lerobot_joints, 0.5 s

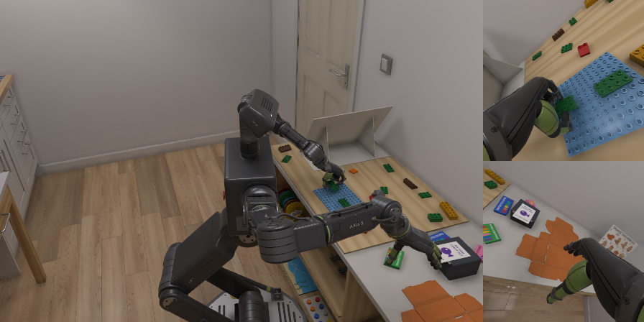R joints -2 117 9 112 100 -53 30, 446 -386 268, 0 0 -100, 100 0 0, 96, tips 15 -12 123, 21 106 124, 4 106 125, -13 107 122, -28 104 102. L joints 57 76 -78 132 35 -72 83, 397 303 33, -1 -2 -100, -96 -29 2, 16, tips 17 -25 107, 17 -67 108, 6 -45 63, -10 -43 56, -22 -42 51. Torso joints 332. Base. Camera -6 -1194 1118, 0 85 -52, 100 -3 -5
{"right_j1.pos": -2.2, "right_j2.pos": 116.9, "right_j3.pos": 9.2, "right_j4.pos": 111.5, "right_j5.pos": 100.1, "right_j6.pos": -52.6, "right_j7.pos": 29.7, "right_grip.pos": 100, "right_thumb_x.pos": 15.0, "right_thumb_y.pos": -12.0, "right_thumb_z.pos": 123.1, "right_index_x.pos": 21.1, "right_index_y.pos": 105.6, "right_index_z.pos": 124.2, "right_middle_x.pos": 4.0, "right_middle_y.pos": 106.3, "right_middle_z.pos": 125.3, "right_ring_x.pos": -12.5, "right_ring_y.pos": 106.7, "right_ring_z.pos": 121.6, "right_little_x.pos": -28.1, "right_little_y.pos": 104.3, "right_little_z.pos": 102.2, "left_j1.pos": 57.4, "left_j2.pos": 76.4, "left_j3.pos": -77.6, "left_j4.pos": 132.5, "left_j5.pos": 35.3, "left_j6.pos": -72.1, "left_j7.pos": 82.5, "left_grip.pos": 16, "left_thumb_x.pos": 17.0, "left_thumb_y.pos": -25.3, "left_thumb_z.pos": 106.5, "left_index_x.pos": 17.3, "left_index_y.pos": -67.4, "left_index_z.pos": 107.7, "left_middle_x.pos": 6.4, "left_middle_y.pos": -44.8, "left_middle_z.pos": 62.7, "left_ring_x.pos": -10.0, "left_ring_y.pos": -43.3, "left_ring_z.pos": 55.8, "left_little_x.pos": -21.9, "left_little_y.pos": -41.7, "left_little_z.pos": 51.1, "t1.pos": 331.8, "forward.pos": 0.0, "left.pos": 0.0, "turn_left.pos": 0.0}

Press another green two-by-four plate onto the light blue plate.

{"right_j1.pos": -2.2, "right_j2.pos": 116.9, "right_j3.pos": 9.2, "right_j4.pos": 111.5, "right_j5.pos": 100.1, "right_j6.pos": -52.6, "right_j7.pos": 29.7, "right_grip.pos": 100, "right_thumb_x.pos": 14.9, "right_thumb_y.pos": -12.0, "right_thumb_z.pos": 123.1, "right_index_x.pos": 21.1, "right_index_y.pos": 105.6, "right_index_z.pos": 124.2, "right_middle_x.pos": 3.9, "right_middle_y.pos": 106.3, "right_middle_z.pos": 125.3, "right_ring_x.pos": -12.6, "right_ring_y.pos": 106.7, "right_ring_z.pos": 121.6, "right_little_x.pos": -28.2, "right_little_y.pos": 104.3, "right_little_z.pos": 102.2, "left_j1.pos": 53.1, "left_j2.pos": 80.7, "left_j3.pos": -78.0, "left_j4.pos": 130.3, "left_j5.pos": 34.2, "left_j6.pos": -57.9, "left_j7.pos": 87.4, "left_grip.pos": 1, "left_thumb_x.pos": 17.1, "left_thumb_y.pos": -30.5, "left_thumb_z.pos": 104.1, "left_index_x.pos": 17.7, "left_index_y.pos": -61.1, "left_index_z.pos": 105.0, "left_middle_x.pos": 6.4, "left_middle_y.pos": -44.8, "left_middle_z.pos": 62.6, "left_ring_x.pos": -10.2, "left_ring_y.pos": -43.5, "left_ring_z.pos": 55.5, "left_little_x.pos": -21.5, "left_little_y.pos": -41.8, "left_little_z.pos": 51.3, "t1.pos": 331.8, "forward.pos": 0.0, "left.pos": 0.0, "turn_left.pos": 0.0}
